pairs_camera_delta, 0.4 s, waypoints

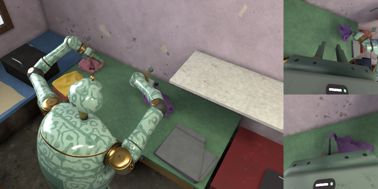R 71 -84 1678, 47 0 88, 80 42 -42, 3. L -273 -222 1675, 75 47 47, 47 13 -87, 35. Base. Camera 1296, 0 -69 -72

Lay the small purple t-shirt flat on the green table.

R: position x=-64 y=-113 z=-85 rotation rx=-0.5 ry=-7.3 rz=-6.7 grip=+1 | L: position x=-16 y=-7 z=+8 rotation rx=-0.2 ry=+3.0 rz=-0.8
